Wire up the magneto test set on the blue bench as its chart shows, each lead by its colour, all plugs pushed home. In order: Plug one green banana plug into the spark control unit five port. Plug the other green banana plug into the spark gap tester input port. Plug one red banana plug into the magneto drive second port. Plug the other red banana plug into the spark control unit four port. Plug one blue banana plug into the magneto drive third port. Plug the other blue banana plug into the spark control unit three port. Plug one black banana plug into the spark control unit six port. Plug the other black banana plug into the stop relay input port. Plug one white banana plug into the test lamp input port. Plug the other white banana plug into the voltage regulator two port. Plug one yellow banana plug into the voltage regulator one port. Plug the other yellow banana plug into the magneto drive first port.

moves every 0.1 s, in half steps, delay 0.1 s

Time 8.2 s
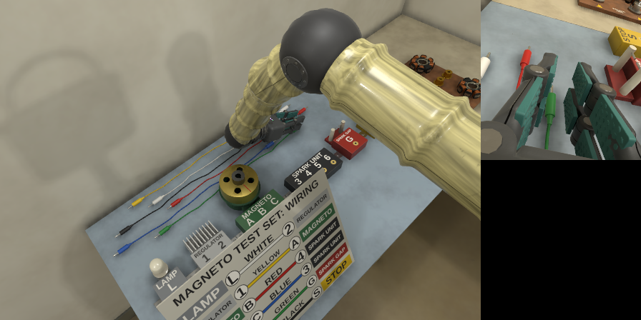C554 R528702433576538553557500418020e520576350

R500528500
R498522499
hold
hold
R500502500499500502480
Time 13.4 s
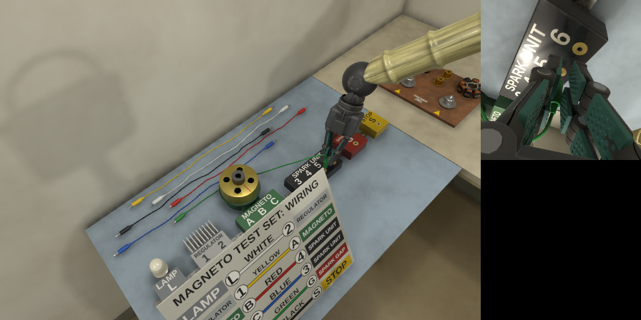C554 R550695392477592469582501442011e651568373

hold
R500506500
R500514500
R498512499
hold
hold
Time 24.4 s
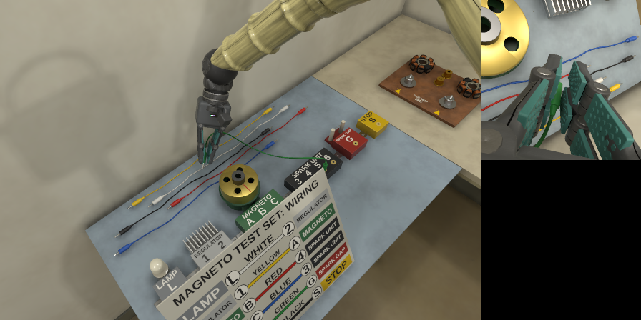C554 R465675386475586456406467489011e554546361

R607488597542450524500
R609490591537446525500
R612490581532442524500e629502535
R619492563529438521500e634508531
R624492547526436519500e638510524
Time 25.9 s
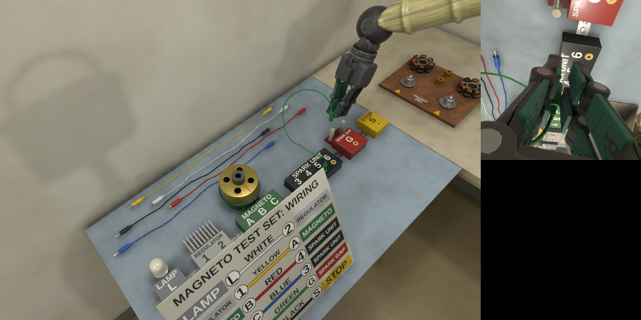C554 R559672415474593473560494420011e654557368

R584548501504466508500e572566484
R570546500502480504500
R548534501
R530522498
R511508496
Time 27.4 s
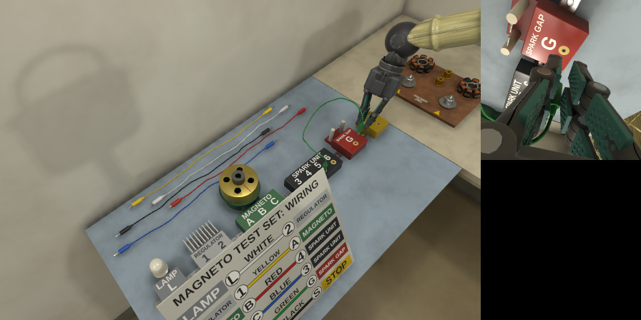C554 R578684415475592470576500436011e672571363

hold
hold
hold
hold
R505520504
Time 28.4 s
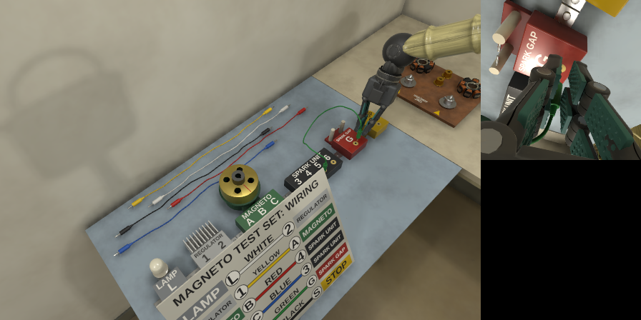C554 R579693416475592470577500436011e670574365

R497518497
R497516497
R500512497
hold
hold
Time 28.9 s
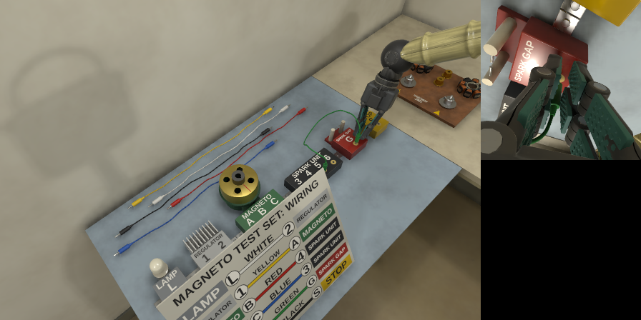C554 R579697416475592470577500436011e668575367

R500510497
R501518498
R501522498
R503522500
R503526500
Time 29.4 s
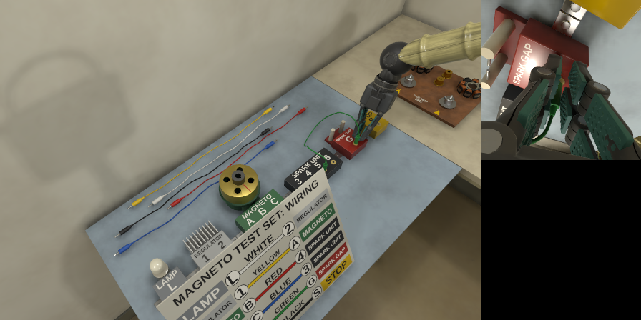C554 R579699415475592470577500436011e667576367

R501526498
R501522498
hold
hold
R503510500
R503500500
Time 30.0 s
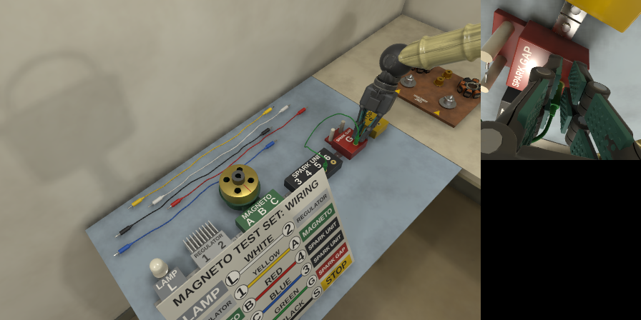C554 R579700416475592471577501436011e666576368

R501496498
Re504502498
hold
hold
R498498499500500500500
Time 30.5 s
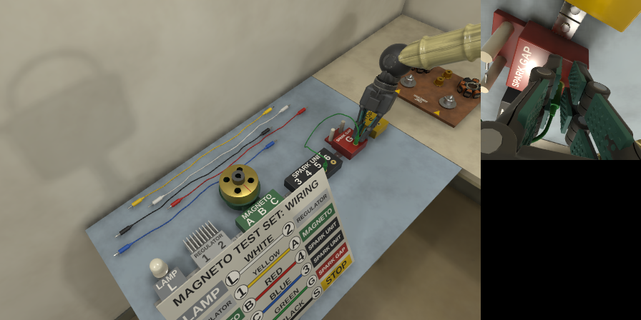C554 R579700416475592471577500436011e667577367

hold
hold
hold
R500498497500500500511
hold
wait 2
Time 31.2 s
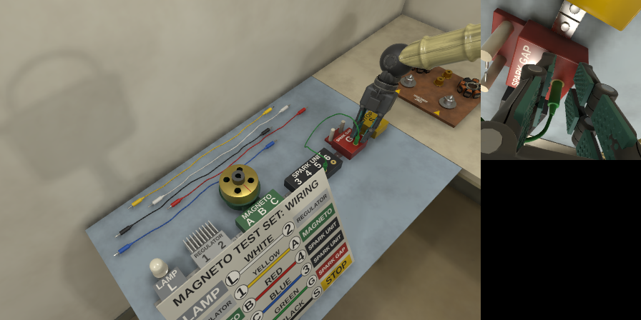C554 R579699415475592471576501436022e667577367

R500498500
R503488503
R508476506
R511454514
R514434521500500500522
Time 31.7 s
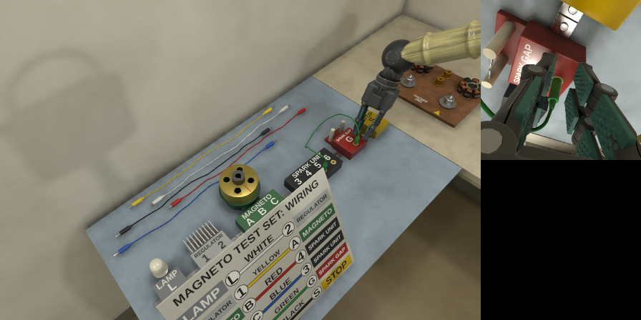C554 R580696417475592471576500436022e669576366

R505424529510500498500
R492428535521502496500e513468484
R477442538532504492500e499456489
R468460533540506492500e482444493
R463474527540506492500
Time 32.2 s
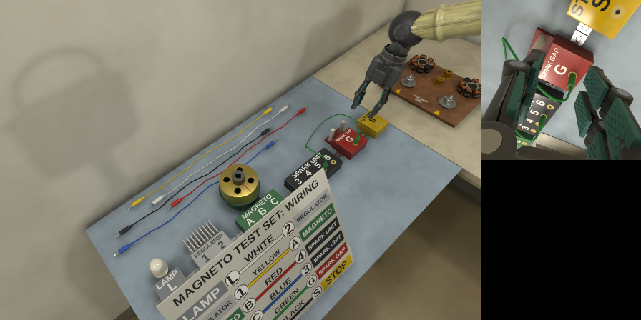C554 R579679427477597488575509435044e673569362

R464484519540508492500
R466490516538510492500
R466492514535510492500
R469494513532510490500e417434507
R471498513529510490500
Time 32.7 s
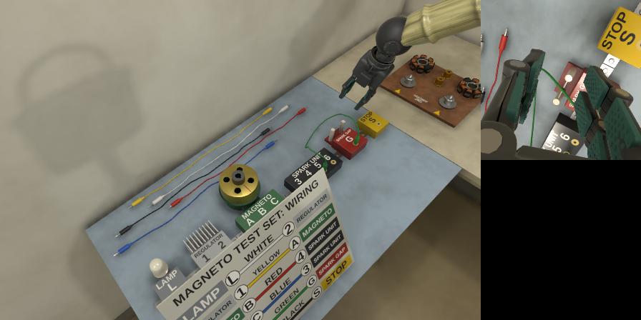C554 R571676433485596522571526435044e657547362

R473500514528510491500
R476502514526510490500
R475502518526512487500
R475504524526514487500e417494513
R473506527525516485500e415504516
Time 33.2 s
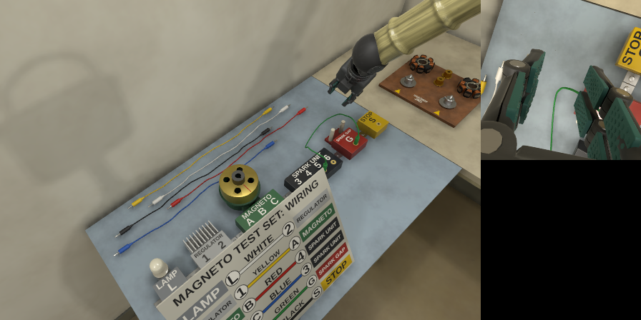C554 R563675437499589547568535436044e631533364

R466502526528518479500e397506517
R454494525527518473500
R448494522525518469500
R447492524521518465500
R449496525516518461500e343536497
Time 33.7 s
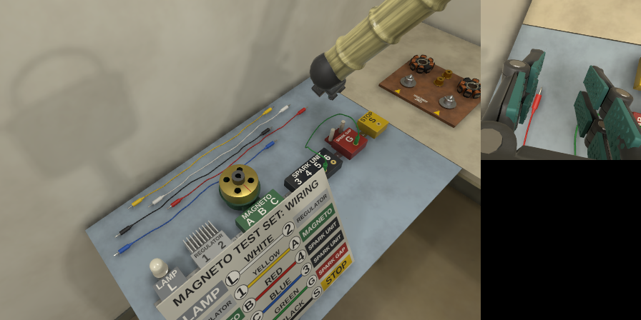C554 R553675445526573563566535433044e600534367

R450504529511518458500e349554496
R454514532508516455500e357570495
R452524528505514455500e370586495
R452534521503510458500
R463546514499506463500
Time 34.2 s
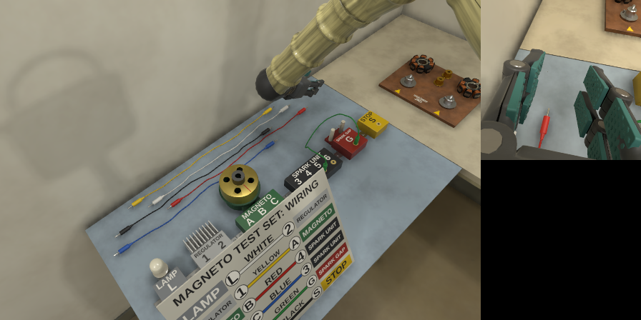C554 R540679453559551562565515426044e562550367

R477560510498506470500
R489564507498504480500e452588502
R495562503499500489500e472574506
R500546500
R500530497501498498500
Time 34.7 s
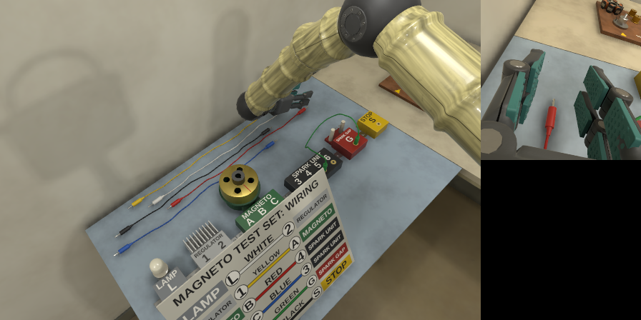C554 R535695455571539559564500423044e545574367

R500512497
R500504497500500500500
hold
hold
hold
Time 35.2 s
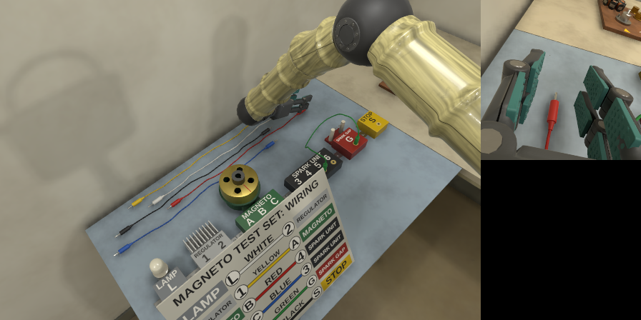C554 R535697455571539559564500423044e543578367

hold
R500500500
R503500503
hold
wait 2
R499516494500500500476
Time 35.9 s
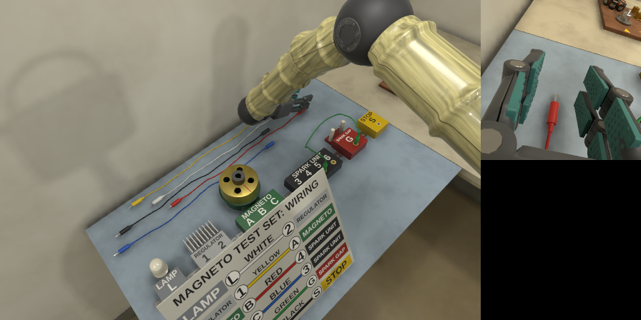C554 R535697455571539559564500423044e544578367

R503534490
R502542491500498500500e494528501
R501536496e497528503
R501528498e496526502
R500518500e499518502
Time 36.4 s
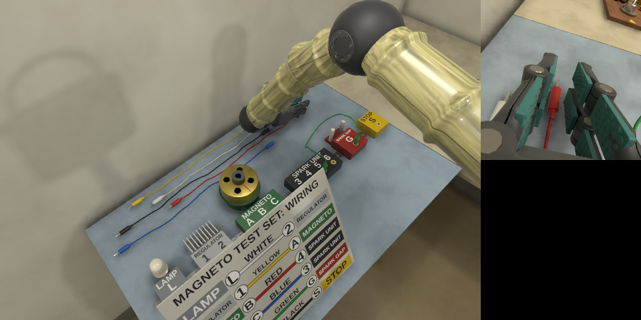C554 R536705454570539560565500424020e542584367

R500510497
hold
R500502500500500500490
R500502500500500500480
hold
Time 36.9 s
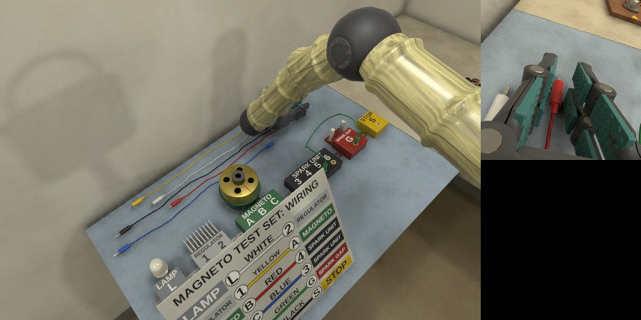C554 R536707454570538560565500424020e542586367

hold
hold
hold
hold
R500486500
R502468501499500502500
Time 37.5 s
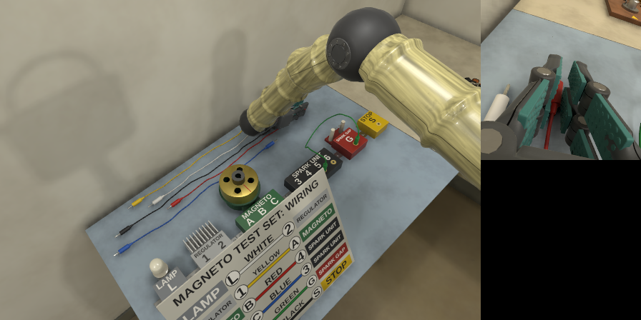C554 R536707454570538560565500424011e542587367

R503438500496500505500e523438503
R503420497492498507500e537416505
R494410488483496512500e553398504
R486412473474496520500e569390504
R468424451466496526500e583394503
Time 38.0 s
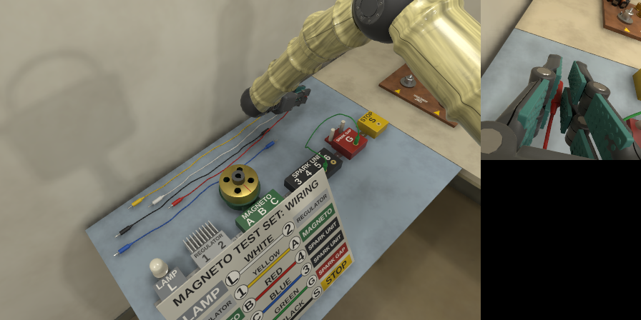C554 R535689452566549558567498426011e549569368

R453438431458494530500e591410505
R437456410451492535500e596432508
R425468396449494538500e598456512
R419474388447494540500e593476516
R418474385447494540500e589494521
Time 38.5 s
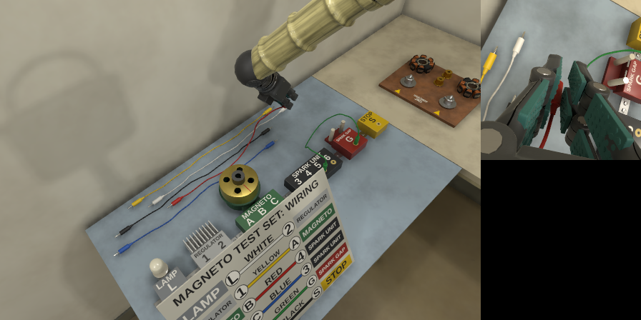C554 R520676430542584534573491432011e572547369

R424474381450494539500e585506522
R433478376453492539500e585518522
R451482370456492539500e592526523
R471486364457492537500e602532523
R494492361460492537500e610540523
